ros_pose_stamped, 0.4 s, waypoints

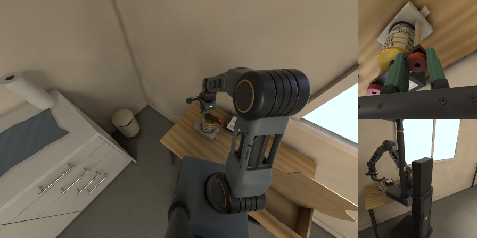R 464 132 203, -1 0 -100, 85 53 0, 29. Base. Head 13 58. Camera 7 182 782, 52 12 -85, 23 -97 0
pose: {position: {x: 0.4642, y: 0.1319, z: 0.2034}, orientation: {x: -0.486, y: -0.874, z: 0.001, w: 0.003}}
gripper: {position: 0.0290}
base: {forward: 0.0000, left: 0.0000, turn_left: 0.000}
head: {pan: 0.228, tilt: 1.007}

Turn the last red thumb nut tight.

pose: {position: {x: 0.4642, y: 0.1319, z: 0.2033}, orientation: {x: -0.810, y: -0.586, z: 0.000, w: 0.003}}
gripper: {position: 0.0134}
